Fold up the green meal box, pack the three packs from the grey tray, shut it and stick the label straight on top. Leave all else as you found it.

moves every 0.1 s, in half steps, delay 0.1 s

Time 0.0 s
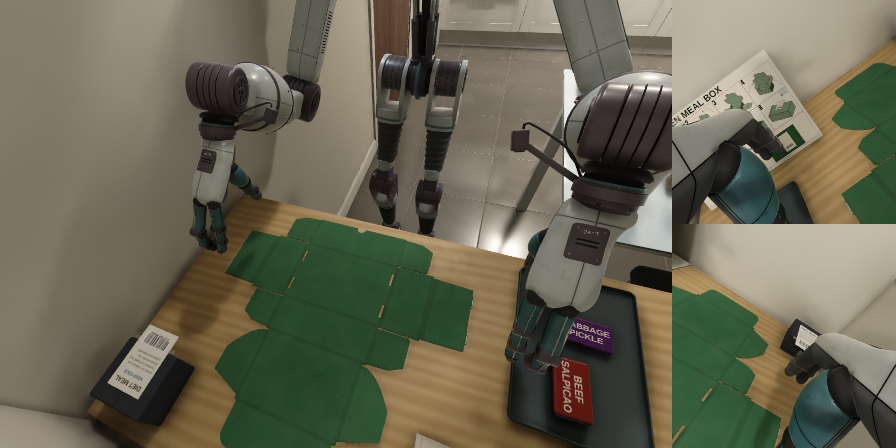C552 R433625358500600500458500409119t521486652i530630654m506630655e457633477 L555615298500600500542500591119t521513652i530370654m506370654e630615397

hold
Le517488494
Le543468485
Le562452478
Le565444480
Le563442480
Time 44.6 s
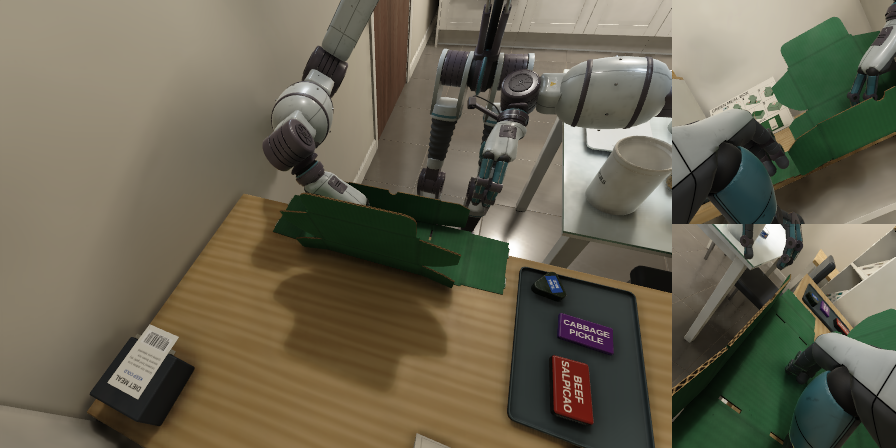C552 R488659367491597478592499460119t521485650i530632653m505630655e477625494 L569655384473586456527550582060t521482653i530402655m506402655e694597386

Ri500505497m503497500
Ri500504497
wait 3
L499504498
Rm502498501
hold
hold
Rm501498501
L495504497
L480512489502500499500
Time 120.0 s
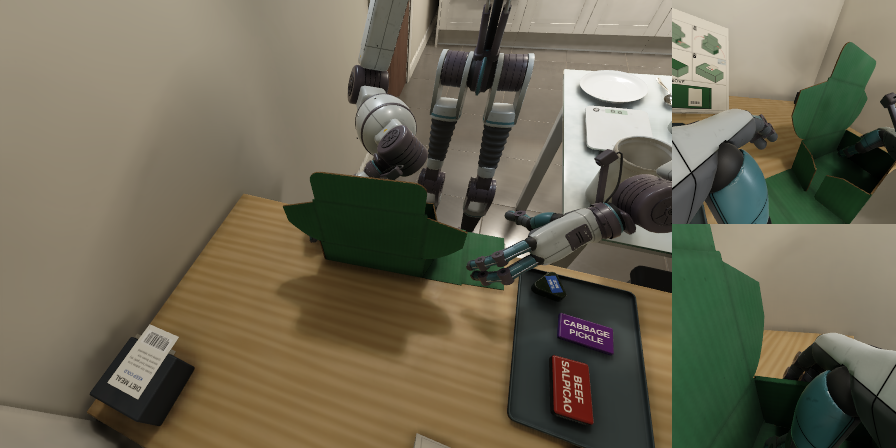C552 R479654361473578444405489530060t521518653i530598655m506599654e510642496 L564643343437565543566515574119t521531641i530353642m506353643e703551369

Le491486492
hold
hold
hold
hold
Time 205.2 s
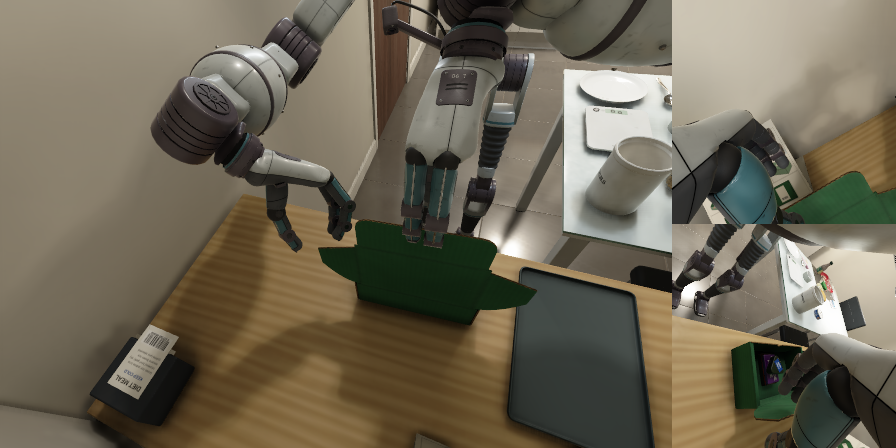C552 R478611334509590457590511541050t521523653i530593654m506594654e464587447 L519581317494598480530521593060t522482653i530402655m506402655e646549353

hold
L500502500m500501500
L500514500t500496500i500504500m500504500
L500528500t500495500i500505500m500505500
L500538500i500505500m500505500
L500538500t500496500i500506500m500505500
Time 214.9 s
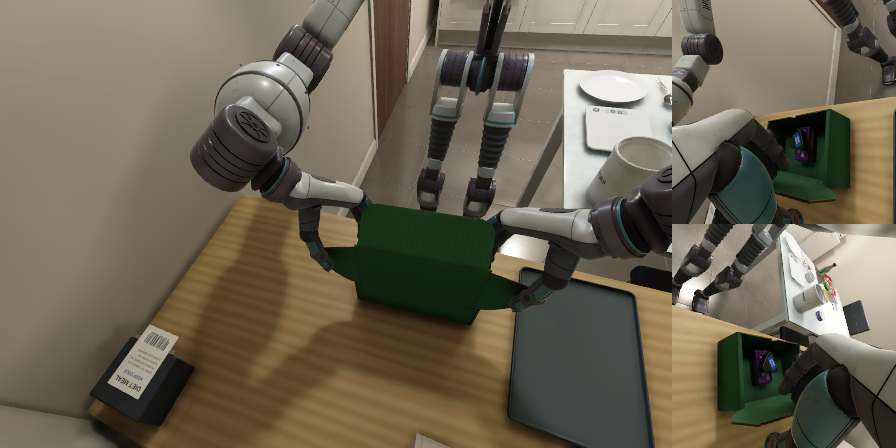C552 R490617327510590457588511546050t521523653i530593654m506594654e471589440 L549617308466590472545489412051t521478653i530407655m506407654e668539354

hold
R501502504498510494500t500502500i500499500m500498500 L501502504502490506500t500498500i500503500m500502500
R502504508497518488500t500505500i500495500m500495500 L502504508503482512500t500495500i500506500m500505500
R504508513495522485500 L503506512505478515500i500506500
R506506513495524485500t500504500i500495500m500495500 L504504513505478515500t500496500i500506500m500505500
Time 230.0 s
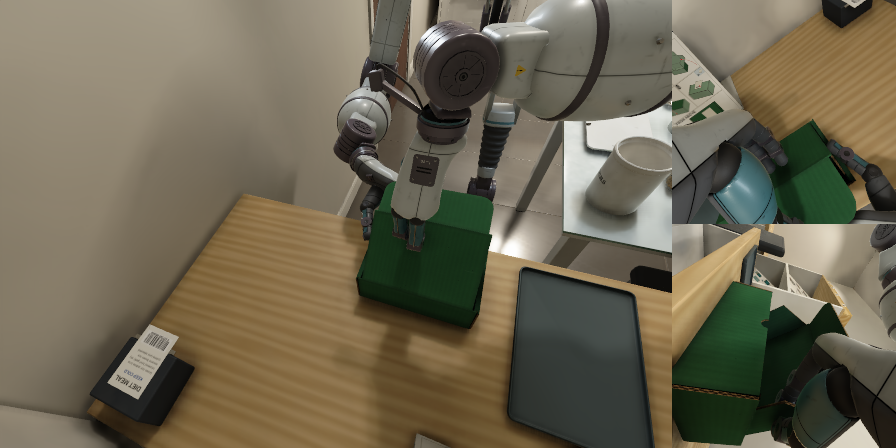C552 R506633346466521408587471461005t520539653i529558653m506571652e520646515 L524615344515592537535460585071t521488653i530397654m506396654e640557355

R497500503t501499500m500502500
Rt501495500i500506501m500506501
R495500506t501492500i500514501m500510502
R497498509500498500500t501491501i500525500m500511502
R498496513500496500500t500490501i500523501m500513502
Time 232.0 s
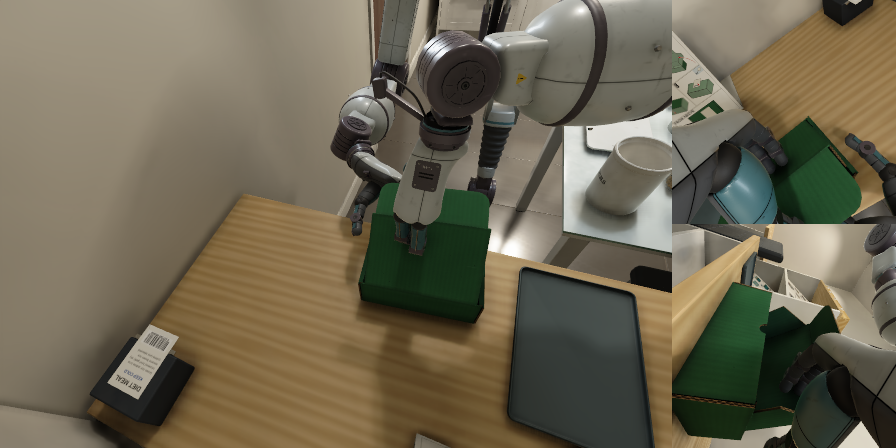C552 R505632349469521408588471463064t521517653i530598655m505606655e529647514 L524616343515592536535461585070t521488653i530397654m506397655e641557355

Rm499496500
R499496517501492502500m500497500
R498486549500480506500e456490540 L501504502
R494480579502468508500e428482561
R490476595504462507500m501499499
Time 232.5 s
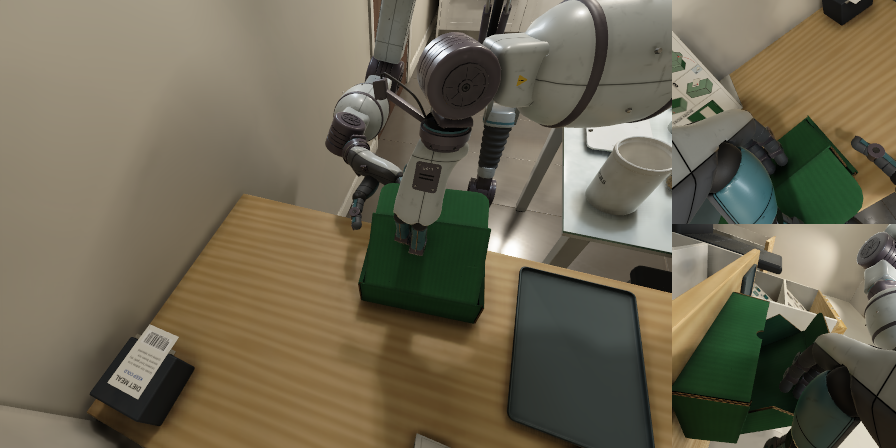C552 R505630357479521405593475474062t521517653i530598655m505602655e521646520 L524616343515592536535461585070t521488653i530397654m506398655e641557355

R480482579513472494500
R464490546527492477500m501498500
R451496519537508464500m500498500 Lm501500499
R446500508542516458500m500498500
R445502504543518456500 Lm500499499
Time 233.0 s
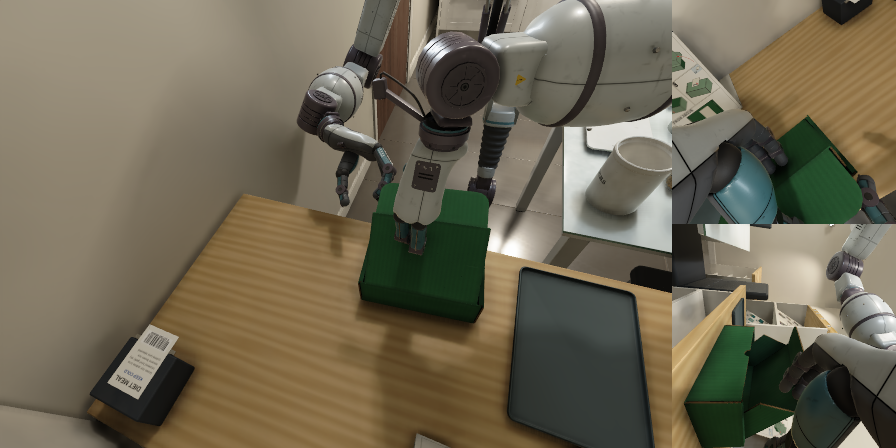C552 R497629369491545411588462472061t521517653i530598655m506599654e505640527 L524617343515592537535460585070t521488653i530397654m506398654e641557355

R444500500541518456500m500499500e459488475 Lm500499500
R447498491542518458500e461488461
R455502476542518458500
R461500459542520458500
R466502448542520458500
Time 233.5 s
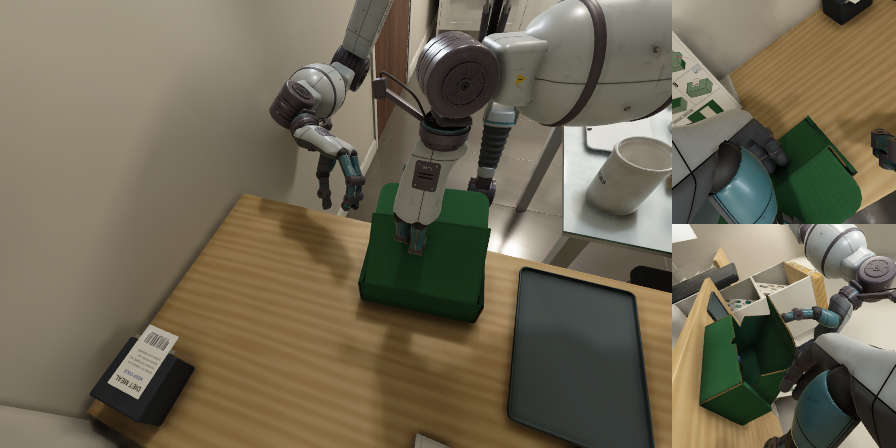C552 R485630366501575434564449443060t521517653i530598655m506598654e494637516 L524616343515592536535461585070t521488653i530397654m506397654e640557355

R468502441542518458500
R467500439542518458500
R467502439542518458500e473476402 Li501500501
R467502439542520458500e477474402
R472506435542520458500e481470399
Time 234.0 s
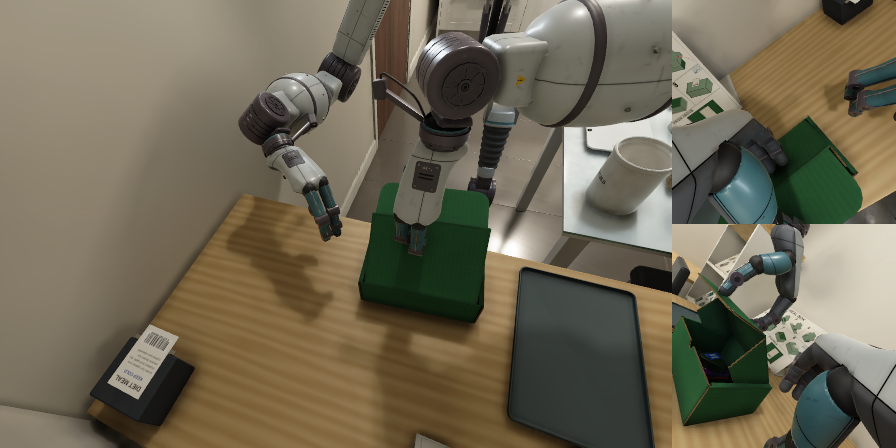C552 R478632352524590463535457417060t521517653i530598655m506598654e486631492 L524616343515592536535461585071t521488653i530396655m506397654e641557355

R479508429542520460500e484464396
R491514415542518460500
R505520403541518461500
R514526394541520461500
R521530389541520461500 Li500501499
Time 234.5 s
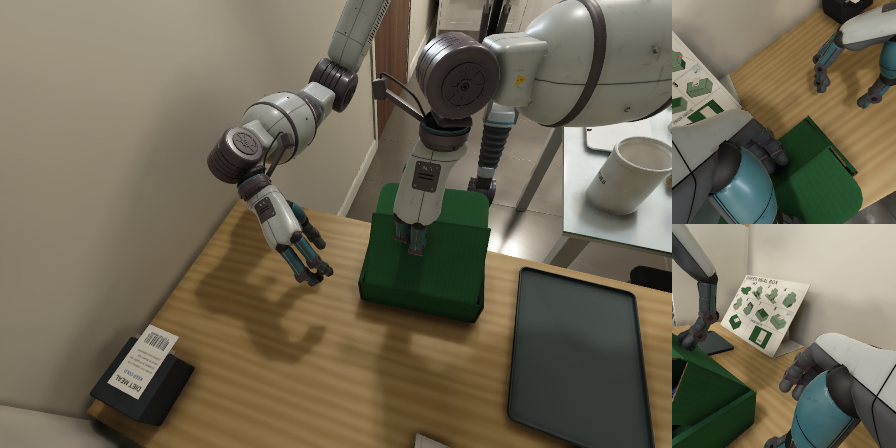C552 R477636332553584491510483402060t521517653i530598655m506598654e485620464 L524617343515592536535460585071t521488653i530396655m506397654e640557355

R526532390541520461500
R530534395539518463500
R542534410533516469500 Li499501500
R564532435520510484500
R584534459508506493500
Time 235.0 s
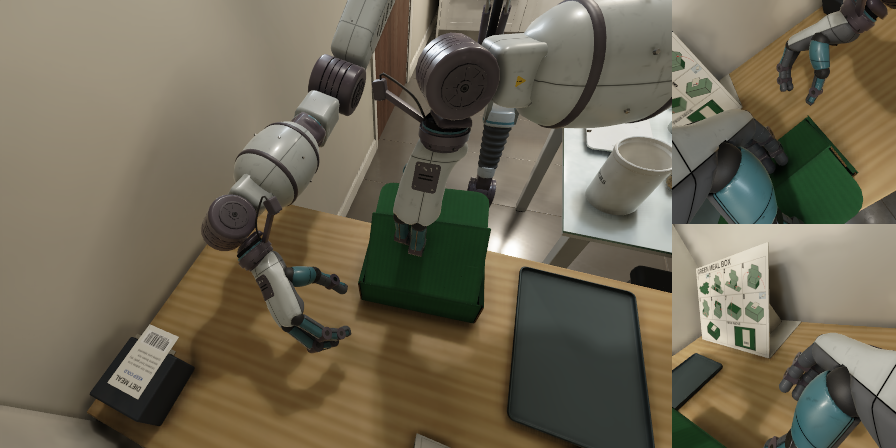C552 R488643309575565506496513401060t521517653i530598655m506598654e491603435 L524617343515592537535460585070t521488653i530397654m506397654e640557355

R592532473 Li500501500
R587526478
R576524482
R556518485
R529510493
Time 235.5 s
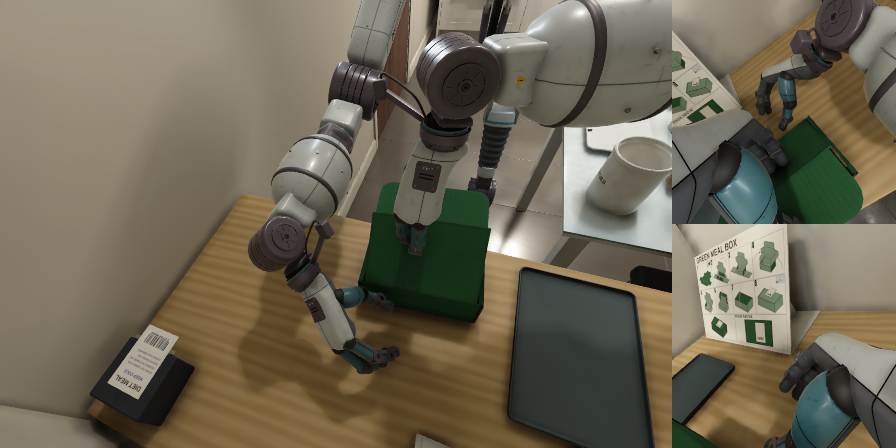C552 R507649303576565506495514401060t521517653i530598655m506598654e502608434 L524617343515592537535460585070t521488653i530397654m506397654e641557355

hold
hold
hold
R500502500
hold
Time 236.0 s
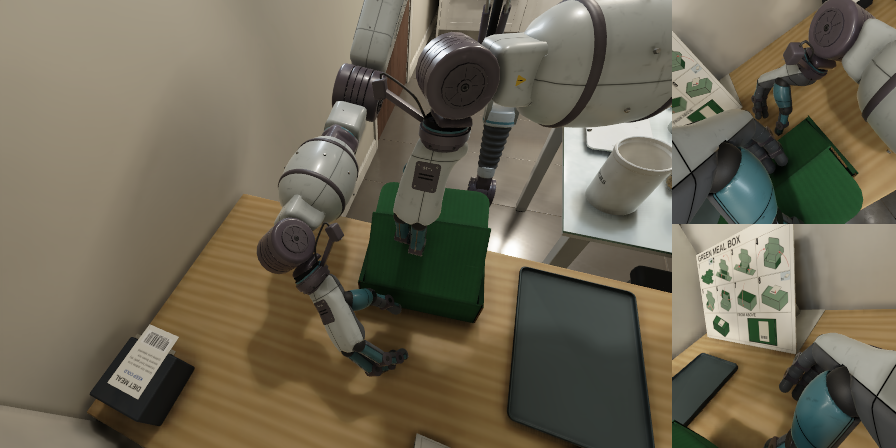C552 R508649303576565505495514401060t521517653i530598655m506598654e502609434 L524617343515592537535460585070t521488653i530397654m506397654e641557355

hold
R500502500 L502502501i500500501
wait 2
L501502502
hold
R502500499 L501502502500500500500
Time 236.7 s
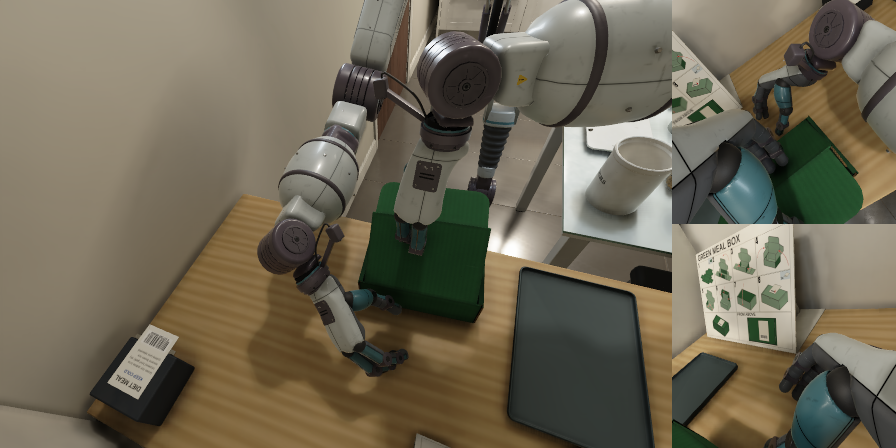C552 R509650303576565505495514401060t521517653i530598655m506598654e502609434 L524616344515592536535461585071t521488653i530397655m506397654e641557355

R510500505500496500500 L501506504490496503500i500501499
R519498509500488500500 L502510508479492506500
R525498514500484500500 L502514514468488512500
R524496512500484500500 L503518516458484514500i500499500
R517502509 L501524510456488515500e516514504
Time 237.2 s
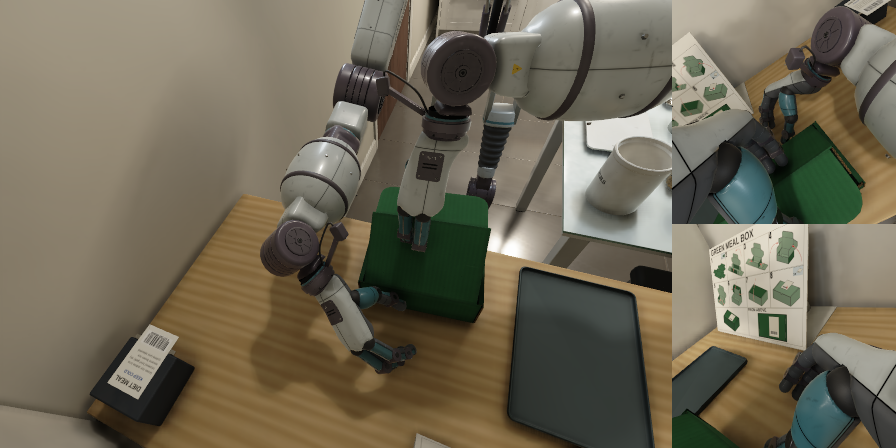C552 R513649306575565512504514401060t521517653i530598655m506598654e503608433 L524619345506598518530481593070t521488653i530398654m506397654e645559355

L499530502460494514500
L495532489473498508500t501499500
L492536481485500505500
L490534472498500501500t502498500
Rt501500500 L491532469506500498500
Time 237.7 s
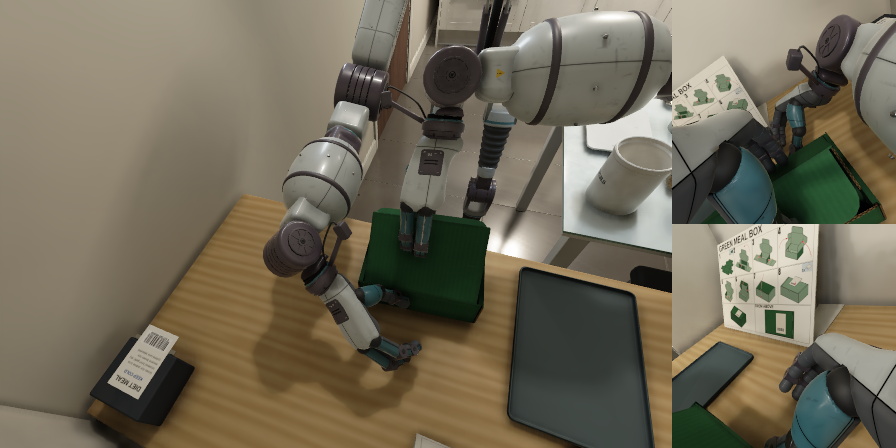C552 R514650306574565513505514401060t521518653i530598655m506598654e503608433 L523627342500600499528501596072t520489653i530397654m506397654e646563356

L493520477508500498500
hold
Lt502496500
Lt502495500
Lt502495501m499501500
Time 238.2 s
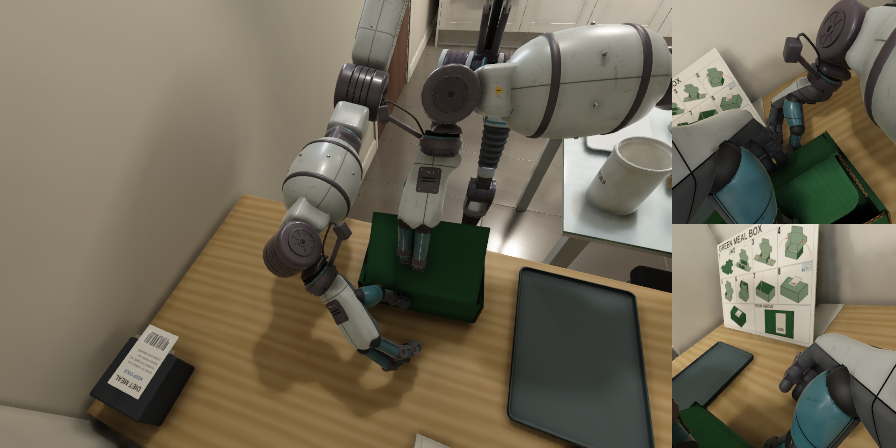C552 R514650306575565513505514401060t522518653i530598655m506598654e503608433 L522629339501600502528498596073t521489653i530397654m506396654e645564356

Rt500499500 L498506501496500501500t502494501
L501514502488500503500
L502522506483502505500t503494500e507510504
L503526512479502508500e507514504
L504524513481500508500
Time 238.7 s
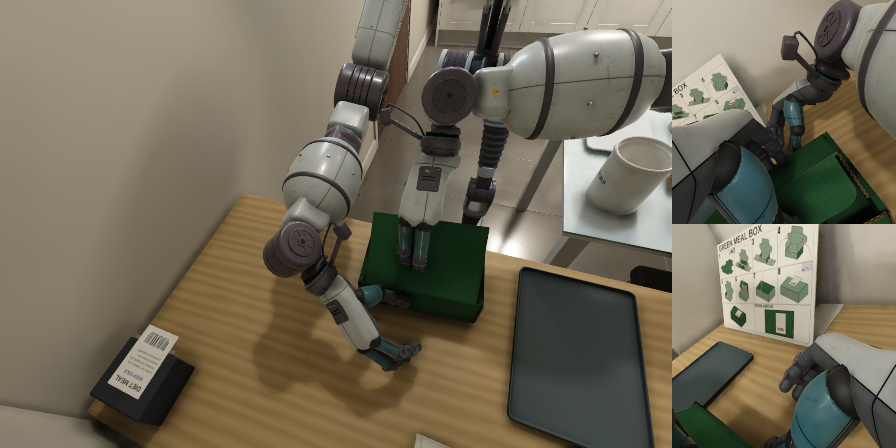C552 R514649306575565513505514401060t522518653i530598655m506598654e503608433 L523631340498600492529508595070t522487653i530397654m505396654e646565357

L505526517483500505500t501496500
L505524515488500503500m501501501
L503526510t501497500m501503501
L502524506t500497500i500502500
Rt499498500 L501520504i500503500m501505501
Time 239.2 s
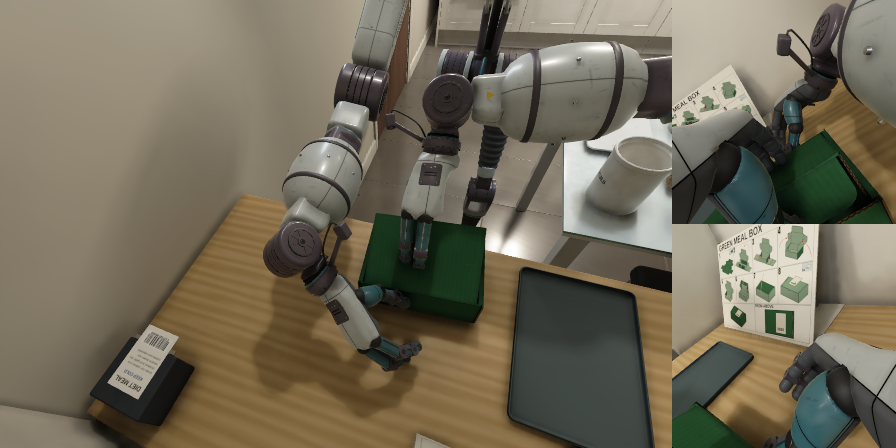C552 R514650306575565513505514401059t521519653i530598655m506598654e503608433 L523635342495598482529518594072t523487654i530396654m506394654e647569358

Lt499497500i500502501m500502501
Lt499494500i500503500m500502500
L500510500504500499500t499493500i500504500
L500510500506500498500
L504502501515500495500
L507494504529500491500
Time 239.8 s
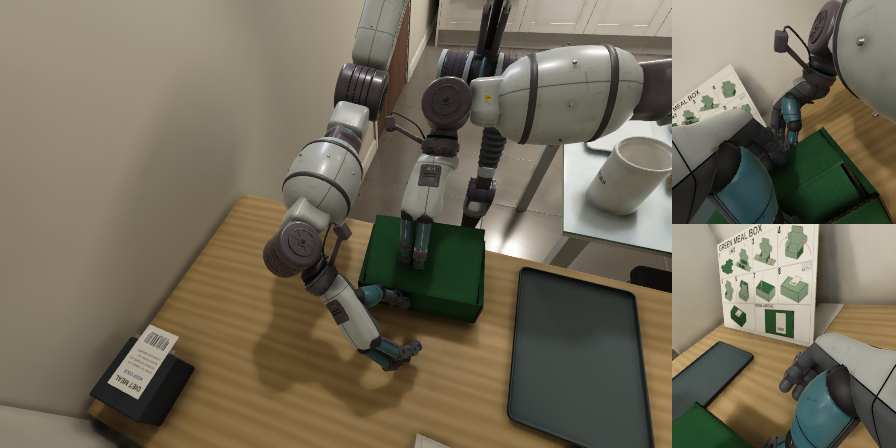C552 R514650306575565513505514401059t521518653i530598655m506598654e503608433 L523636342495598483528518594072t522488654i530396655m506393654e647570358

Rt500497499 L514482506542500488500e505470490
Rt500499500 L517476509552500485500t500493499m500505500e503464491
Rt500501500 L519472507556500484500t500493499i500505500
R499498498 L517472508554500484500t500492499i500505500m500505500
R495502489 L514484513542500488500i500504500m500505500
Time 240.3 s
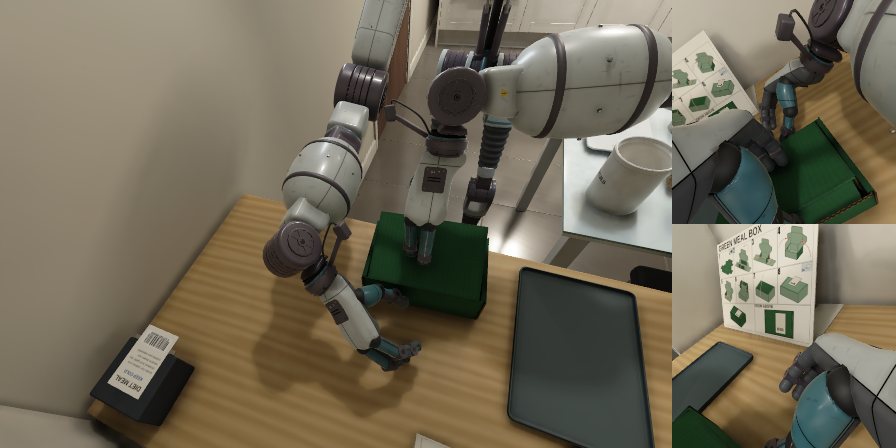C552 R514649306574565513505514401061t521517653i530598655m506598654e503608433 L527631345506598519528480594064t522481653i530399655m506395654e647563356

R485500477 L513496521527500492500t499507500i500497500m500502500
R467490479 L510510526513500496500
R468490491 L508512519i500494500
Li500496500
Lm500499500
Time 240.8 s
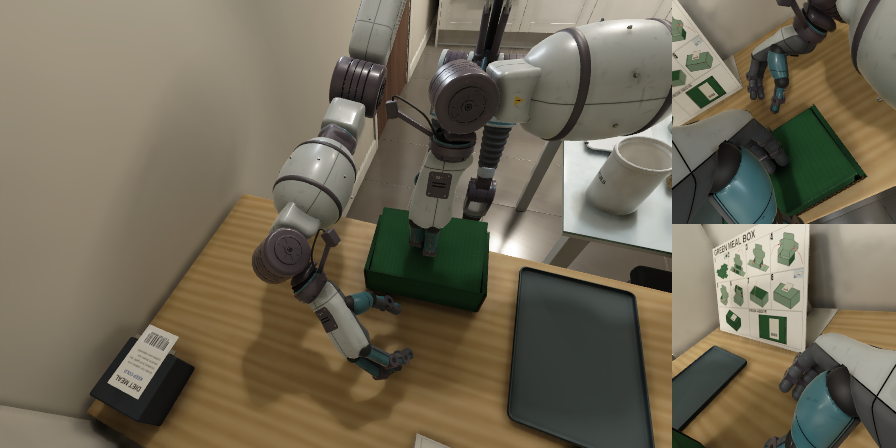C552 R508649303575565513505514401060t521517653i530598655m506598654e501602428 L530630350510593535527463589069t521486653i530396655m506397654e647564357

hold
L500500500500500500500
R500502500
Li500501500
hold
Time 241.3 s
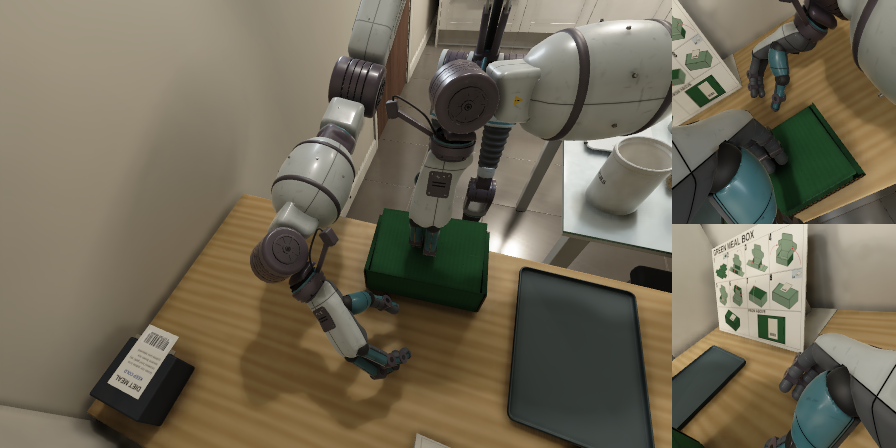C552 R508648303575565513505514401060t521517653i530598655m506598654e501602428 L530630351510593535527463589070t521487653i530396655m506397654e647564357

Li500502500
R502502499 L499500498
R512504499 L499498490
R514502498500502500500 L498496486
R490496501 L502504499
R454488505 L505516517
R428480509 L507524523
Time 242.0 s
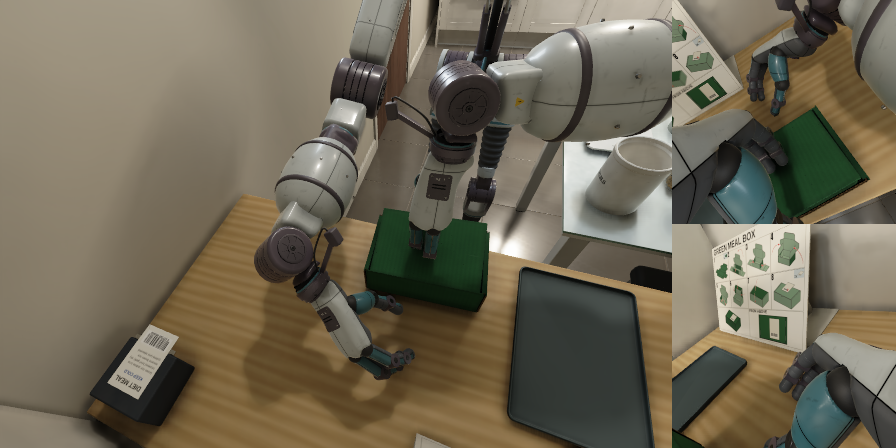C552 R508648303574566512504514401060t521517653i530598655m506598654e500601428 L530630350510593535527463589070t521487653i530397655m506397654e647564357

R422478513 L504524520
R430482510 L505528517
R448486509 L504524513
R472490504 L505518509
L501502504i500501500
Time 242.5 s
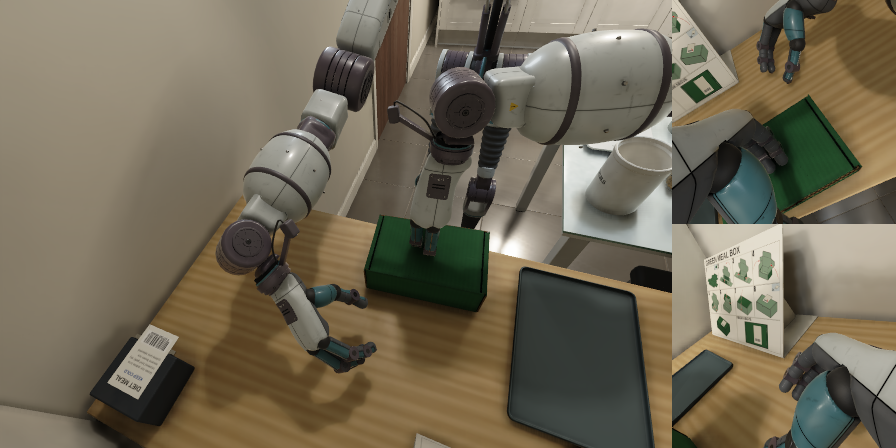C552 R492643305575565512504514401060t521517653i530598655m506598654e493595427 L531635354510593535527464589070t521487653i530396655m506397654e648567358

L499478496
L499458488502504499500
L504450472499520502500e516464489
L513462461496536507500e533466492
L521476450495550510500e549474496
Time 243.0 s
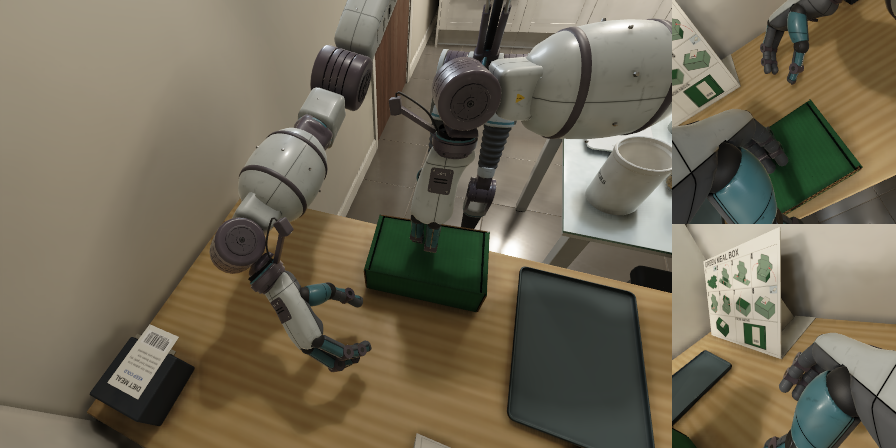C552 R491643305575565512504514401060t521517653i530598655m506598654e493595427 L531628350512593533535464587070t521487653i530397655m506397654e651562356

L526486446495558512500e552484501
L525490445495560512500e552488501
L525490445494560514500e551490504
R498502501 L525492445494560514500
L527490444494560514500
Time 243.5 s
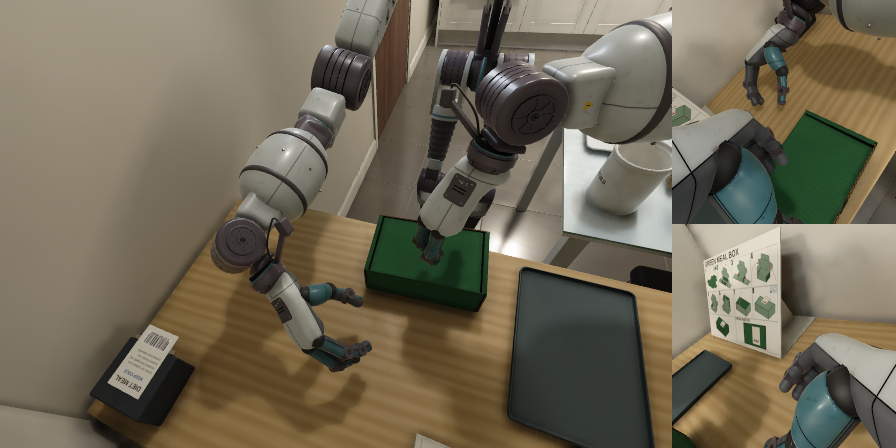C552 R492643305575565512504514401060t521517653i530598655m506598654e493595427 L538625337517596521575473560070t521487653i530397655m506397654e663558357

L528492446494560514500
L530494445493560512500
L527492444493560512500
L527490444495560512500
L527492444496560514500
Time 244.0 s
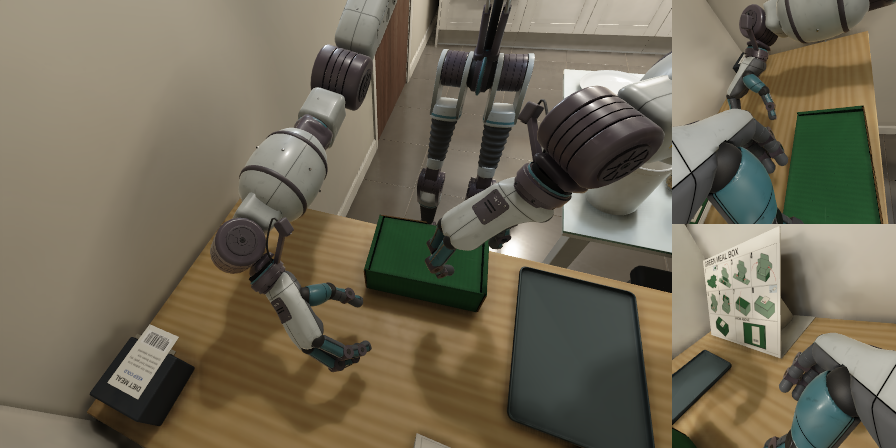C552 R492643305575565512504514401060t521517653i530598655m506598654e493594427 L544622323514599507598485515070t521487653i530397655m506397654e668559358

L528494446495558512500e494506500
L525494451495550510500e487502498
L520494461494540508500e484502496
L508496479497524505500e489502499
hold
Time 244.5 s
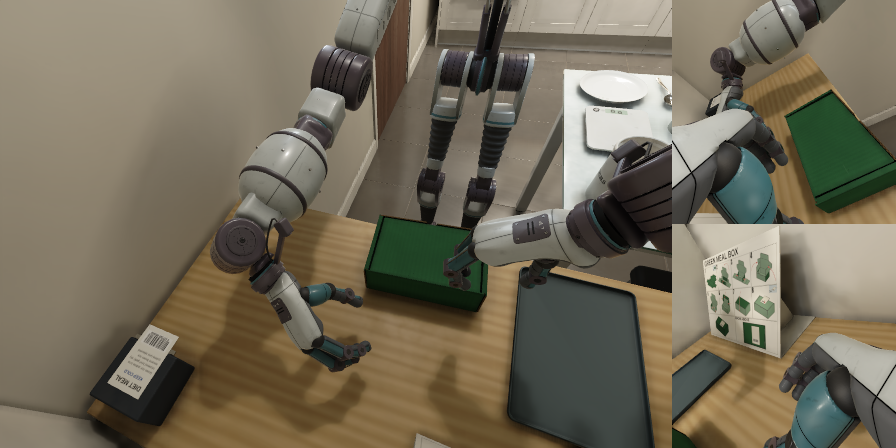C552 R491643305575566512504514401060t521517653i530598655m506598654e493595427 L550620310505600498596494473070t521487653i530397655m506397654e666560358

hold
L500498500
hold
hold
L500502500
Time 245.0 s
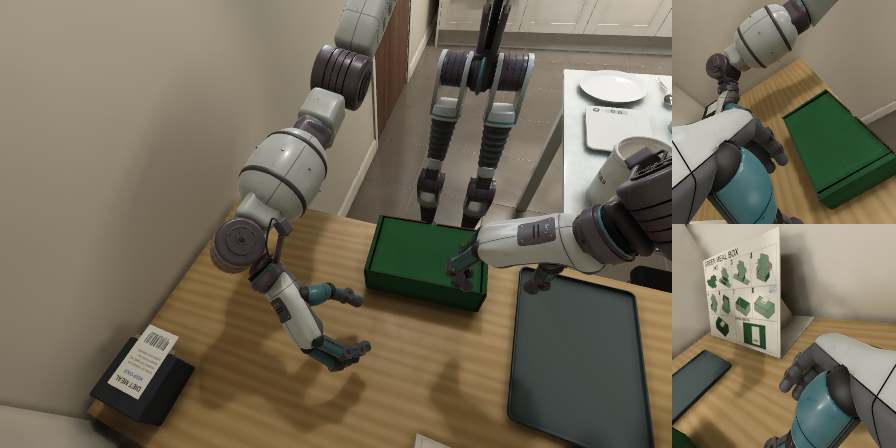C552 R491643305575565512504514401060t521517653i530598655m506598654e493595427 L550620310505600498596494471070t521487653i530397655m506397654e666560357

R500502500 L500504500
R501504502
hold
L502500499
hold
hold
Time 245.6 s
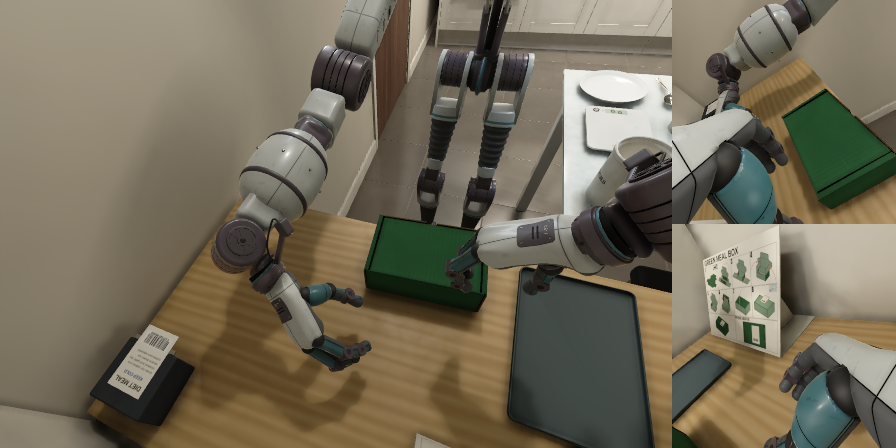C552 R492644306575565512504514401060t521517653i530598655m506598654e493595427 L550621310506600498596494471070t521487653i530397655m506397654e666560358

R500500500t500499500i500502500m500499500
Rt500492502i498510502m500485494
Rt500482501i495522501m501469475
Rt501475499i493523499m502462453
Rt501480498i494520496m502473450
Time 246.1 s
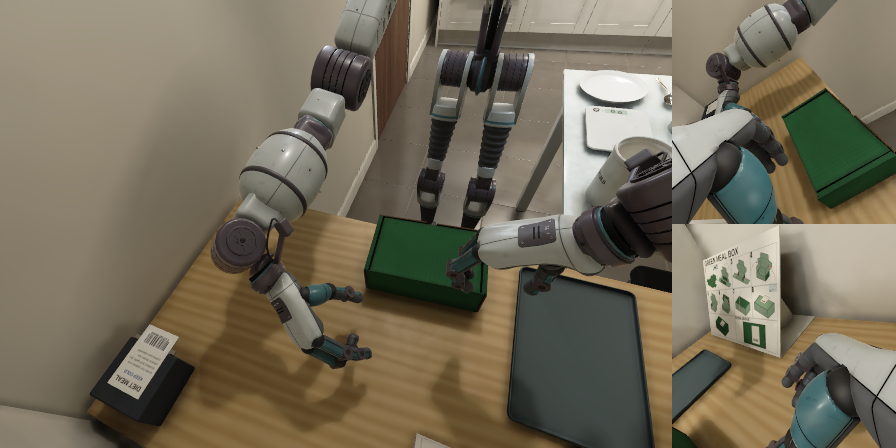C552 R492644306575565512504514401071t521501654i525618656m507567629e493595427 L550621310506600498596494471070t521487653i530397655m506397654e666561358

Rt500485497m502487465
hold
Rt500496499m500499494
hold
R494500502499502502500t500508502i499491502
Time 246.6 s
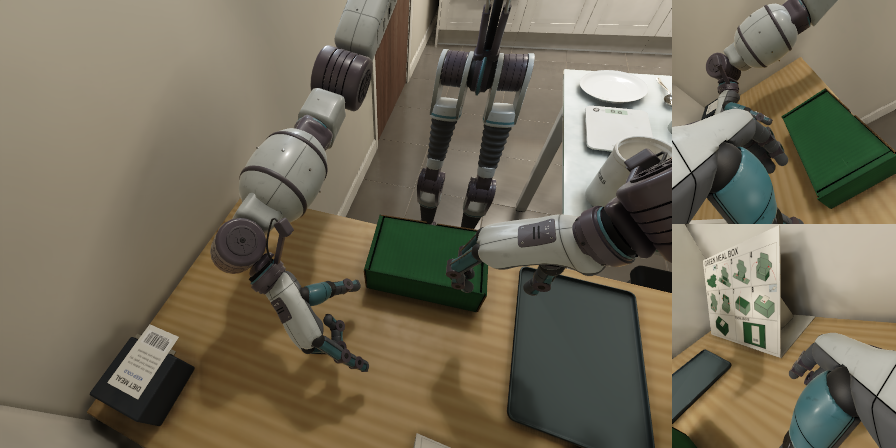C552 R492644306575565512504514401085t521486652i522629653m508554593e493595427 L550621310506600498596494471070t521487653i530397655m506397654e666561358

R478496509494508508500t500512502i500487502
R458492519488516516500t500514501i500485501
R441488528486522523500t500512500i500488500
R436486529483524526500t500510500i500490500 L499500502
R435484528481524527500t500510500i500490500
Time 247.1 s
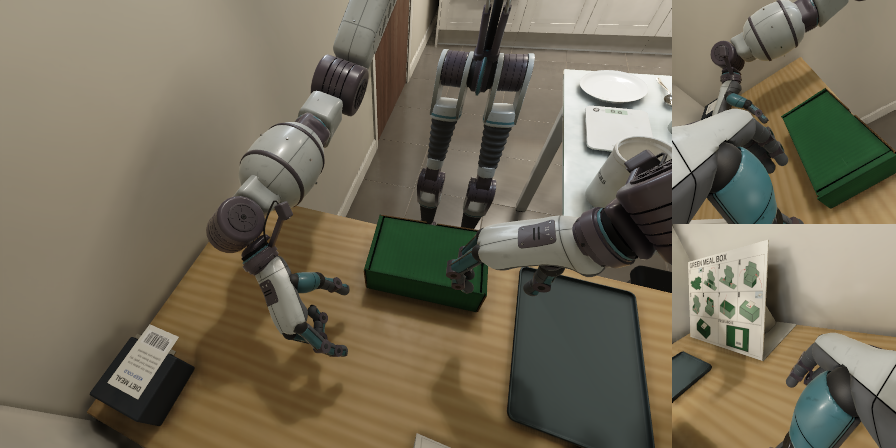C552 R481642309565576496490504401058t522504653i521610654m508555593e490608441 L550621310505600498596494471070t521487653i530397655m506397654e666561358

R438488529480524525500t500510500i500489500
R437490527482524524500t500511500i500489500
R437490527483524526500t500510500i500489500
R437488527483526526500t500510500i501489501
R438490529483526526500t500509500i501489501
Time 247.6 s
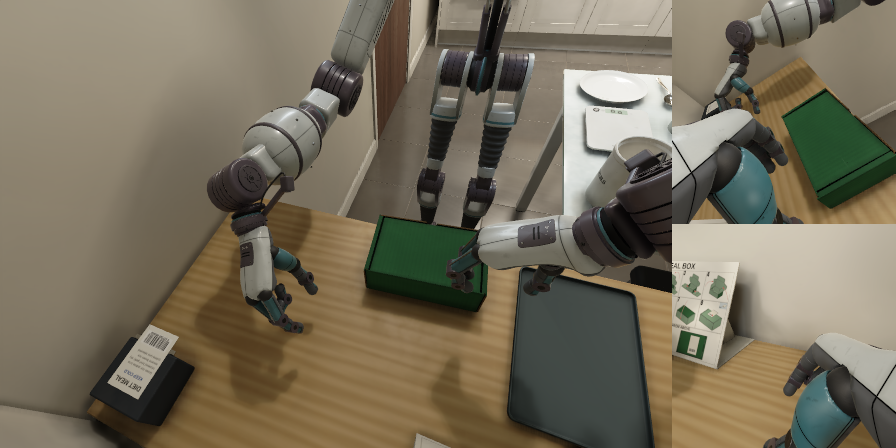C552 R464639315543586472470484406034t522519653i522593655m508554593e488619459 L550621310505600498596494471070t521487653i530397655m506397654e666561358

R437492527483524526500t500509500i501489500
R436494525481524527500t500510500i500494500
R438496523482524524500t500501500
R435500521482524524500t500504499i501491499m500500499
R436502517484522524500t500501500i500498500m501500500
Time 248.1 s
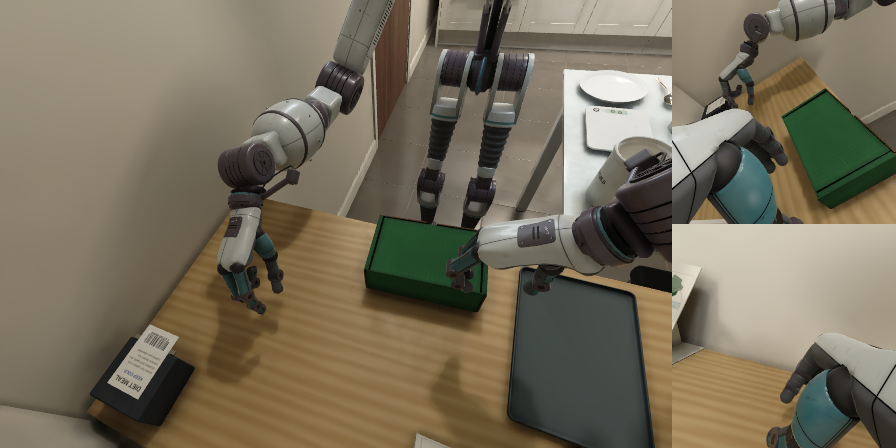C552 R447637320516586452458462418020t521528653i523583655m508554593e489626471 L550621310505600498596494471070t521487653i530397655m506397654e666561358

R434506515484522524500t500505500
R435510513486522523500t500504500m500500501
R434512511486520523500
R436514509487520520500
R434516509487520520500
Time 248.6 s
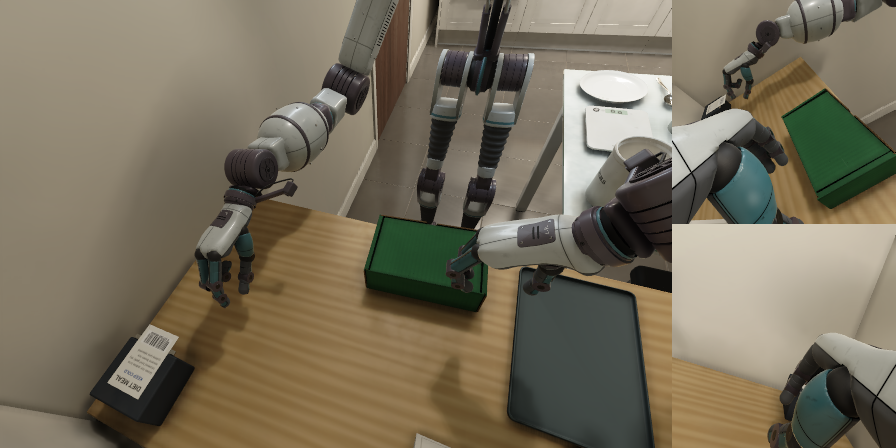C552 R429638323491580441453445431015t522533653i523582655m509554593e494630475 L550621310505600498596494471070t521487653i530397655m506397654e666561358

R433516507485520521500
R433516507485520521500
R435516507485520521500
R435516505487520520500
R439516497489518520500
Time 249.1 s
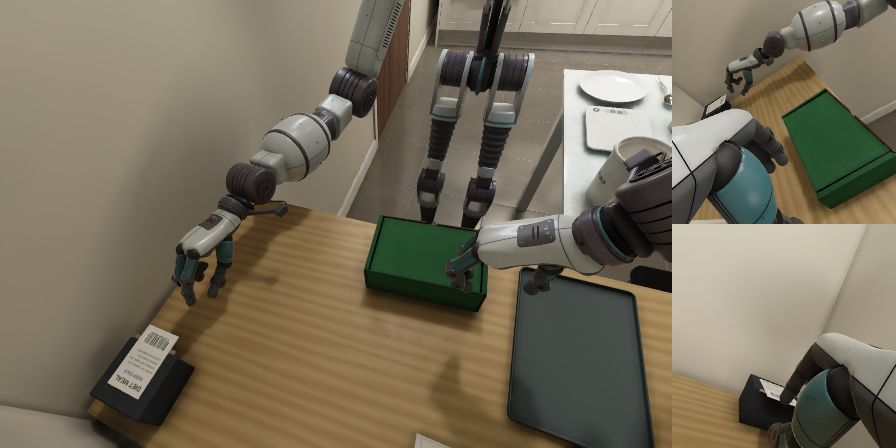C552 R412641325469569435454429446014t522533653i523582655m508554593e500631471 L550621310506600498596494471070t521487653i530397655m506397654e666561358

R445516485490516515500
R459516468495510510500
R474512460
R487506470
R497504488500502500500
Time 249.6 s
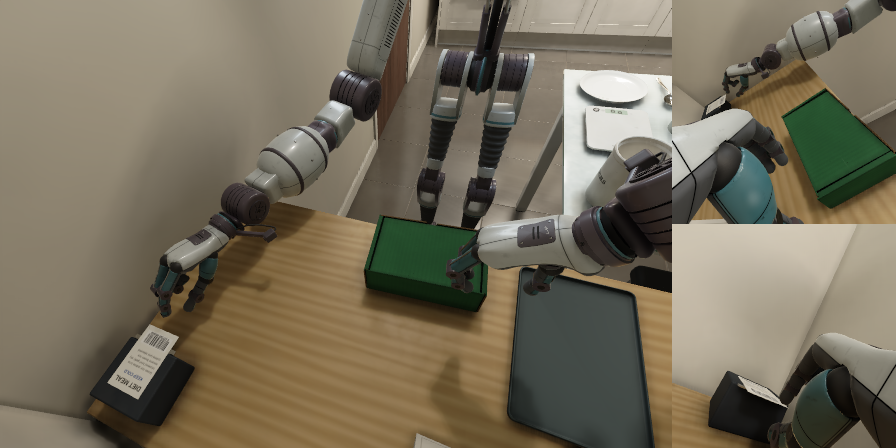C552 R402643318459564435456423453014t522533653i523582655m508554593e499626460 L550621310506600498596494471070t521487653i530397655m506397654e666561358

hold
R502498501
hold
hold
R495504491
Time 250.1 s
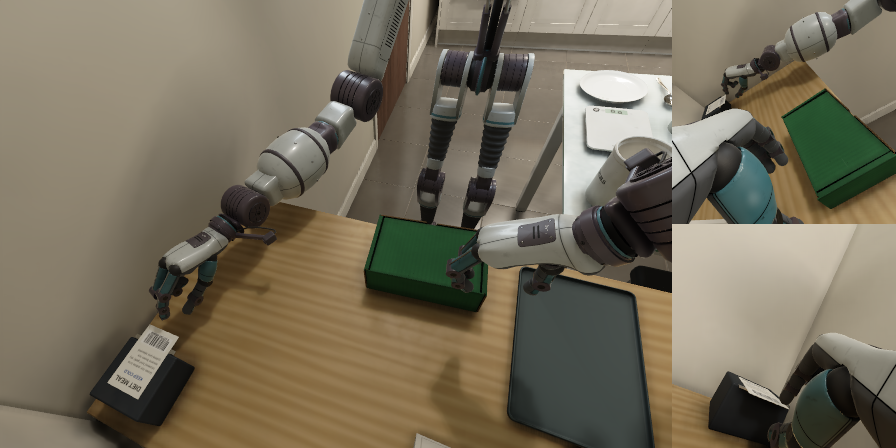C552 R402643318458563435456423453014t522533653i523582655m508554593e501626459 L550621310506600498596494471070t521487653i530397655m506397654e666561358

R488502474
R482498461
R481496456
R481502458
R482500460
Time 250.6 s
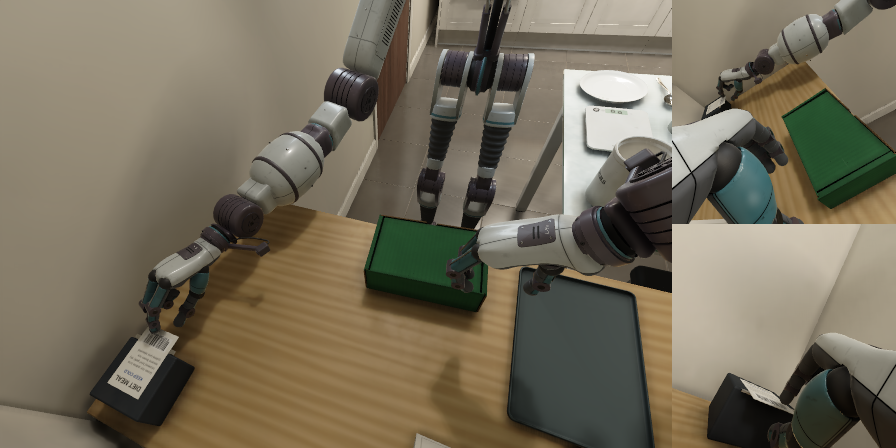C552 R398644310458563435456423453014t522533653i523582655m508554593e496619451 L550621310506600498596494471070t521487653i530397655m506397654e666561358

R487498470
R494498485 L500498500
hold
hold
hold
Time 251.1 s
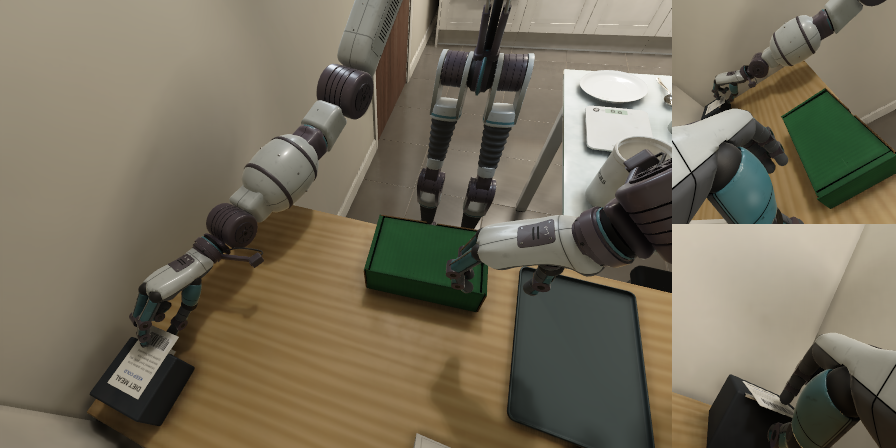C552 R396644306458563435456423453014t522533653i523582655m508554593e493614446 L550621310506600498596494471070t521487653i530397655m506397654e666561358

hold
Ri500498500
R500498500t500503500i501495500
R499494498t500504500i501493500
R499492498t500504500i501493500
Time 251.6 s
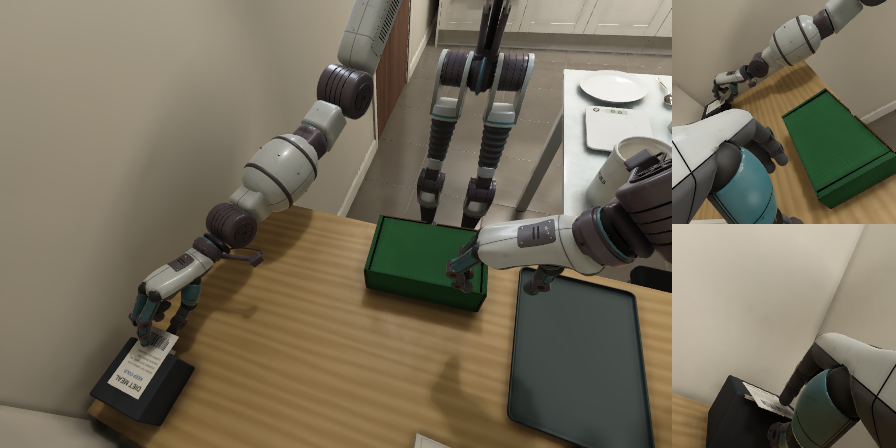C552 R396643306458563435456423453010t522536653i524578655m508554593e493614446 L550621310506600498596494471070t521487653i530397655m506397654e666561358

R499494496t500504500i501494500
R499494498t500504500i501494500
R499494496i501494500
R499492498t499504500i500494500
R499492498t499504500i500494499
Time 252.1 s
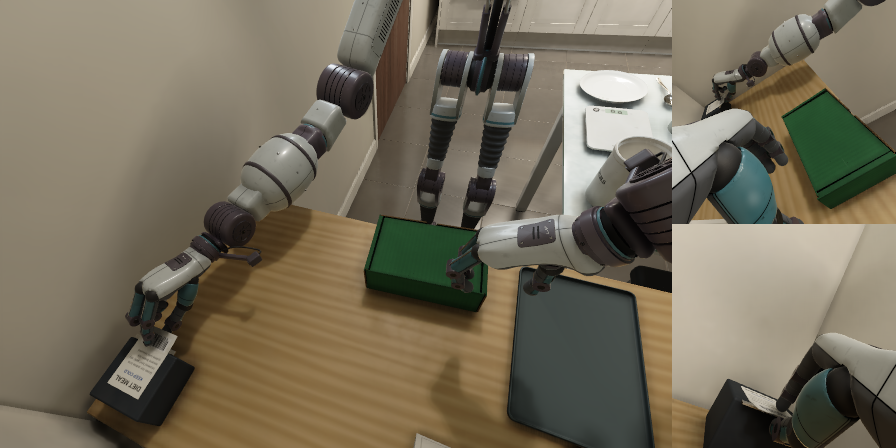C552 R396641305458563435456423453000t522541653i525569656m508554593e493614446 L550621310506600498596494471070t521487653i530397655m506397654e666561358

R499492498t499504500
R499494498t500504500i500498500
Rt500505500
Rt500505500
Rt500505500
